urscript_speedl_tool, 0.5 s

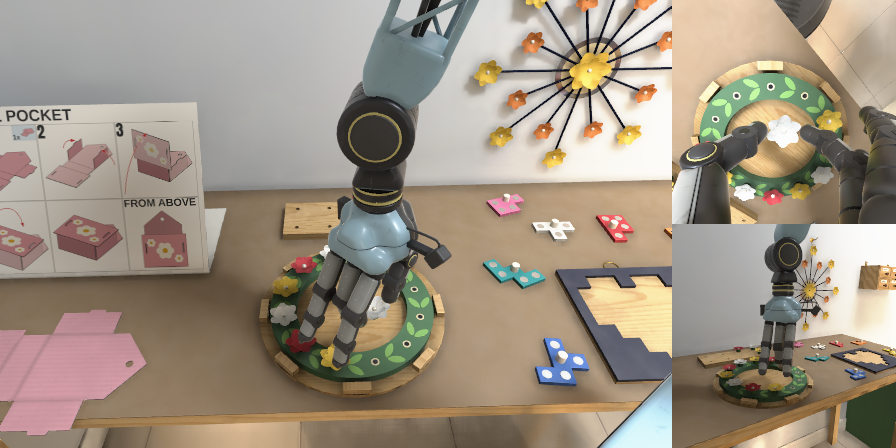R 50 500 421, 2 100 -6, -72 -3 -69, 39, tips 0 -33 176, 30 98 175, 0 30 178, -30 104 173. Camera 593, -1 64 77, 100 1 0

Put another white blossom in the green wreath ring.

speedl(in_tool([0.056, 0.055, 0.055, 0.00, 0.00, 0.00]), a=5)
rq_move(213)
set_thumb([0.000, 0.000, 0.000])
set_index([0.000, 0.000, 0.000])
set_middle([0.000, 0.000, 0.000])
set_ring([0.000, 0.000, 0.000])
